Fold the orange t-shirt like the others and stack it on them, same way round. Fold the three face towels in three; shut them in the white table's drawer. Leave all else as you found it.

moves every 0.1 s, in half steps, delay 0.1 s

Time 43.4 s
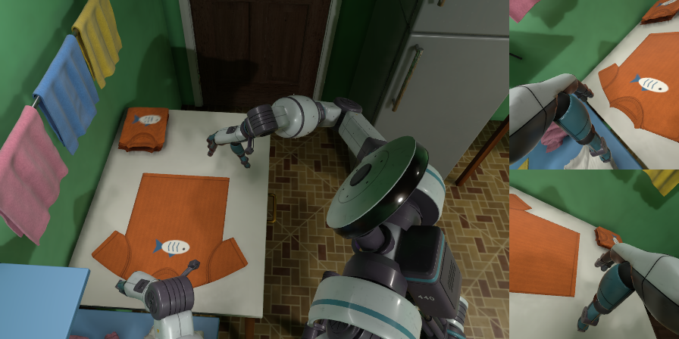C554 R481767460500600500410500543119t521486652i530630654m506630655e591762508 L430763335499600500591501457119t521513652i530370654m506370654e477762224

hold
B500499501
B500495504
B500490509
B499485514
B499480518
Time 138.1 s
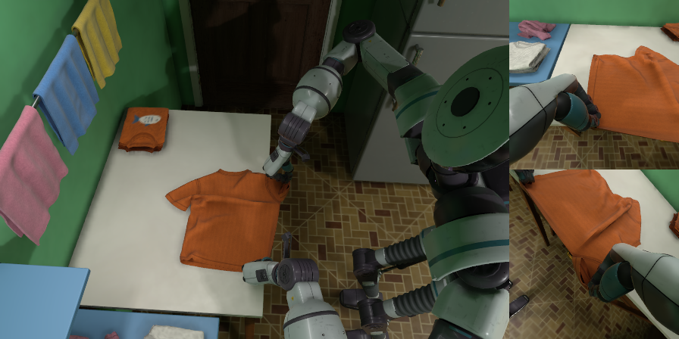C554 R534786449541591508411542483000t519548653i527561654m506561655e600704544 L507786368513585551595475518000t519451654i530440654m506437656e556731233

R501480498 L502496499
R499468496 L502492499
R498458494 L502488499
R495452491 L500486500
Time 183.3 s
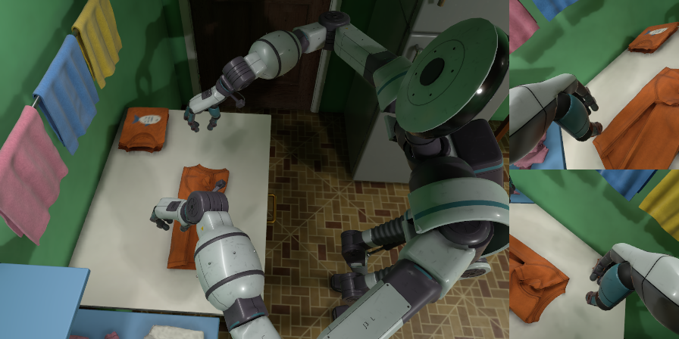C554 R458751484491600499401491490027t522534653i530582655m506582655e578705561 L441756390492600502594509467028t521466653i530418654m506418654e518705272

B510478500
B507485500
B504493500
hold
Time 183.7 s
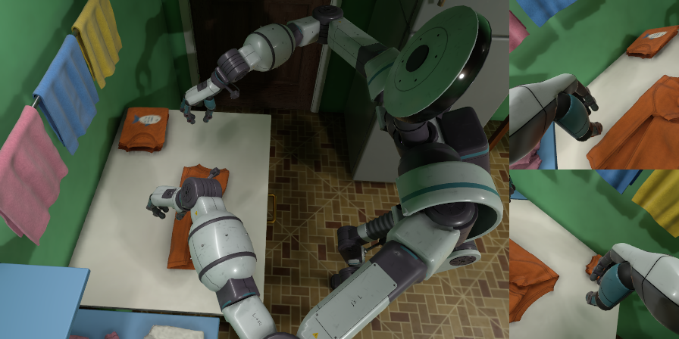C554 R454751493491600499401491490027t522534653i530582655m506582655e574705570 L438756399492600502594508467028t521466653i530418654m506418654e514705282

hold
hold
hold
hold
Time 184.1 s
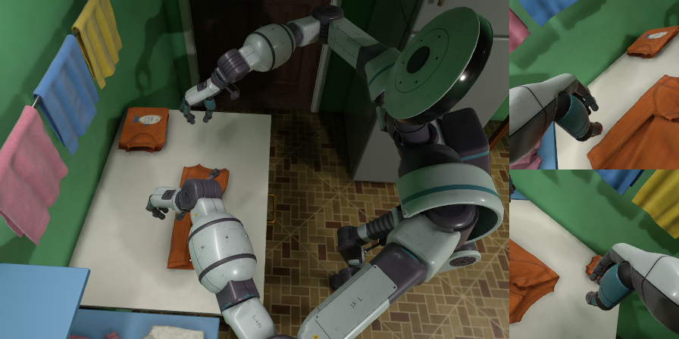C554 R455751492491600500401491490027t522534653i530582655m506582655e573705571 L438756398492600503594509467028t521466653i530418654m506418654e514705282

hold
hold
hold
R510506489499494498500t500497500i500502500m500503500 L512504497499504498500t500497500i500501500m500502500
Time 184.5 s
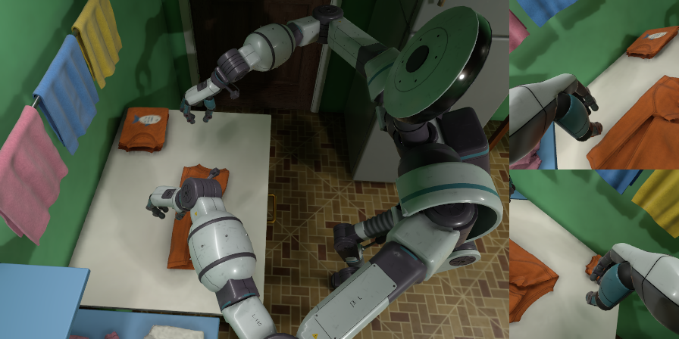C554 R454751493491600499401491490027t522534653i530582655m506582655e573705571 L437756399492600503594509467028t521466653i530418654m506418654e514705282

R521514478501488496500 L523510494499510496500t500495500i500504500m500505500
R532522466502482493500i500502500 L536518488498518494500t500495500
R540528456502478493500 L545524484496522493500t500496500i500504500m500505500
R544536449502474491500 L553532482498526492500t500497500i500504500m500504500
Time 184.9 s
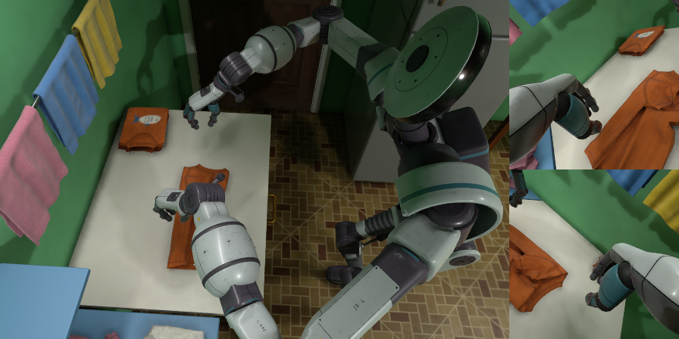C554 R460754488495600500402495481032t521531653i530584655m506584655e574705571 L443759397495600502591506459019t522461653i530421654m506422654e516706279

R546542446502472491500 L555536481498528492500i500504500e530498465
R543546445500470494500 L553540482498530494500i500501500m500501500
R538550448501472496500 L552540484499530496500t500493498i500504499m500502499
R535556453499472496500 L550546485499530496500t499500500i500499500m500501500
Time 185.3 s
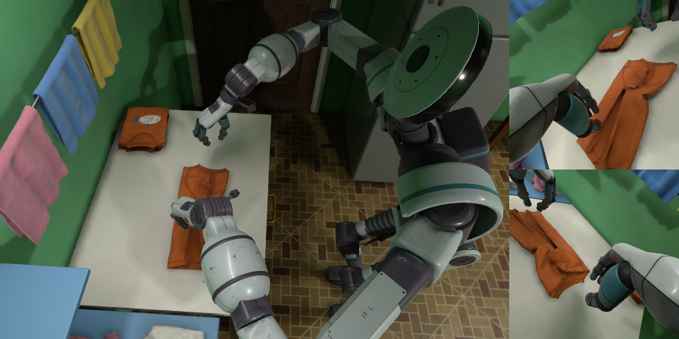C554 R470765475499600501409500459032t521531653i530584655m506584655e573708570 L456768393499600500579501439012t522458653i530425654m506426654e524707271

R529556455499474498500 L546544486499532498500t500496499i500503499m500501499
R525558460500476500500 L540546485501530498500t501494498i500504499m500502499
R520554466500478500500 L534546489501526498500t500502501i500499501m500499501
R514544474498484501500 L524538489500520500500t500503501i500497501m500499501e513502488
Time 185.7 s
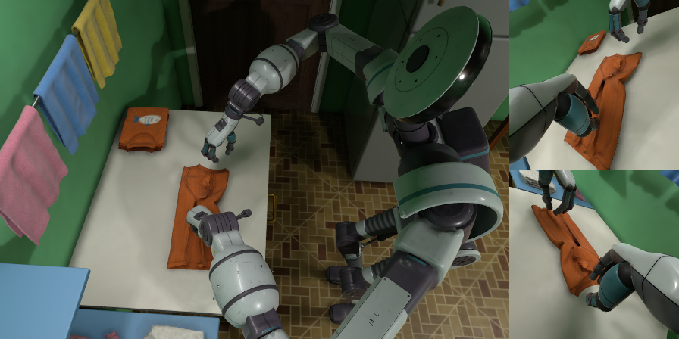C554 R476776467500600501418500443032t521531653i530584655m506584655e571713568 L465777390500600500564500423005t522453651i530428654m506427654e529709266

R509534481498488501500 L517528493500516500500t499505502i500498501
R504520491 L510514497
hold
R500500500
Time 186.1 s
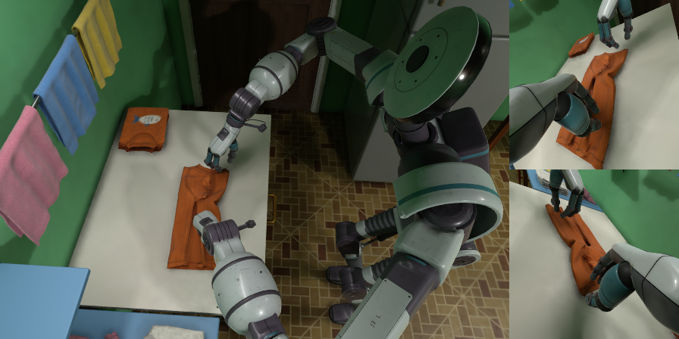C554 R477781464499600500421500439032t521531653i530584655m506584655e571715567 L467781389500600500559500419012t521458653i530426655m506426654e530709265

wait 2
R500504500 L500504500
R500510500e496496499 L500508500
R500518500 L500514500
R499522502 L498516501
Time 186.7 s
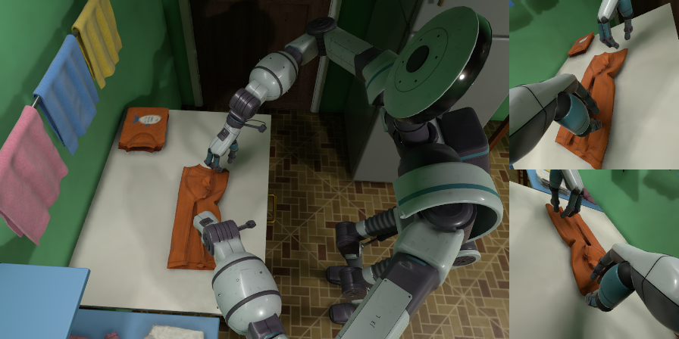C554 R477782464499600500421500439032t521531653i530584655m506584655e571715568 L467782389500600500559500419012t521458653i530426655m506426654e530710266

R500524500 L498518501
R500522500 L500518500
R500518500 L500514500
R500514500 L500510500
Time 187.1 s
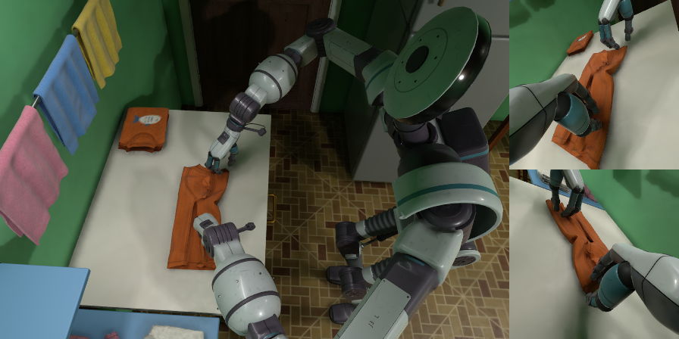C554 R477787464500600500421500439032t521531653i530584655m506584655e571717567 L467786389500600500559500419012t521458653i530426655m506426654e530711266

hold
R500502500
hold
hold
R500502500 L500502500
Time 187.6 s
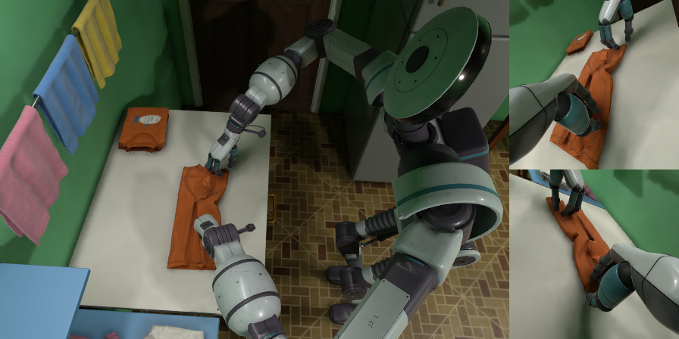C554 R477788464500600500421500439032t521531653i530584655m506584655e571717567 L467787389500600500559500419012t521458653i530426655m506426654e530712266

R500504500 L500504500
R500506500 L500506500
R500506500 L500506500
R500506500 L500508500
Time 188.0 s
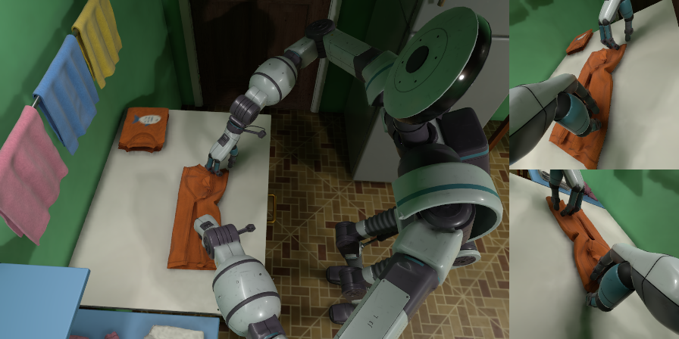C554 R477789464500600500421500439032t521531653i530584655m506584655e571718567 L467788389500600500559500419012t521458653i530426654m506426654e530712266

R500508500 L500508500
R500508500 L500506500
Ri500501500 L500506500i500499500m500499500
hold
R500508500501500498500
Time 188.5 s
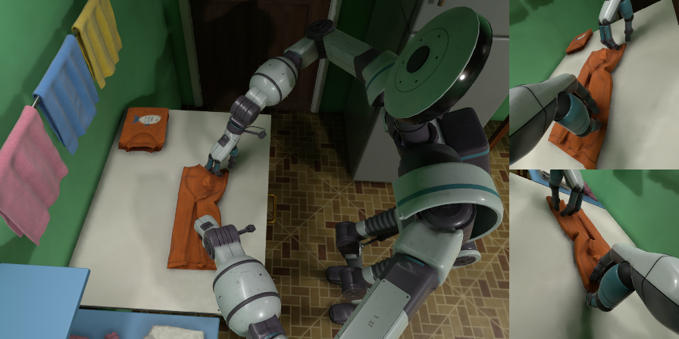C554 R477790464499600500421499439032t521531653i530584654m506584655e571718567 L467788389500600500559500419012t521458653i530426654m506426654e530713266

L500506500t501501500
Li500499501m500499501
Ri501502501
Lt501501500
hold
Rt500503500i500498500m500496500
Rt500505500i500496500m500495500 Li500498500
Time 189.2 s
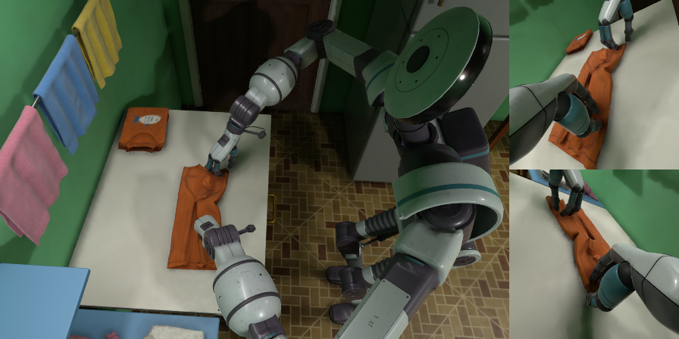C554 R477790464499600500421499439032t521531653i530584654m506584655e571718567 L467788389500600500559500419012t521459653i530426655m506426655e530713266

R500506500i500496500m500495500
Rt500504500i500496500m500494500
Rt500504500i500496500m500494500 Lt501500500
Rt500504500i500496500m500494500 Li500498501
